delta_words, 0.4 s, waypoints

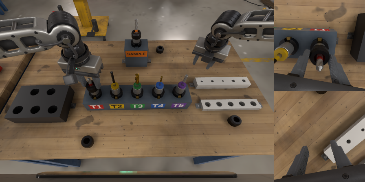R 281 425 414, 11 97 22, 88 0 -48, 48. L -163 387 279, 0 100 0, -98 0 18, 41. Base. Head 0 57. Camera 517, 0 84 54, 100 0 0

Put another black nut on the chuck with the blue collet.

R right 66 down 22 away 75 tipaway 8 tipright 4 open 7 L left 1 down 1 cw 52 close 40 B500500500 E500500
